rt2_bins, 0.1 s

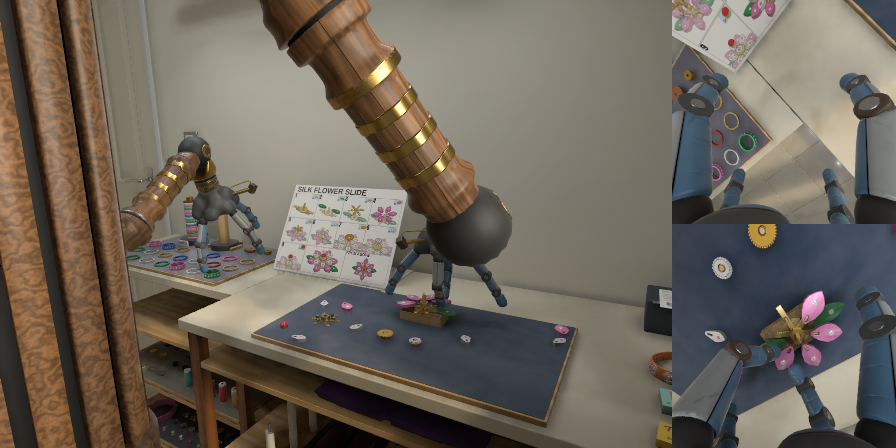R 669 -239 67, 0 1 -100, 98 18 0, 22, tips 0 -20 178, 126 0 172, 0 22 178, -130 0 170. L 582 354 144, 34 0 -94, 0 -100 0, 195, tips 0 110 179, 110 0 179, 0 -110 179, -110 0 179. Base. Camera -298 -603 470, 81 55 -21, 55 -83 -4

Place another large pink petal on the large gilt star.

0 128 128 128 128 128 128 245 128 128 128 128 128 128 128 128 128 128 128 128 128 128 128 128 128 128 0 128 128 128 128 128 128 128 128 128 128 128 128 128 128 128
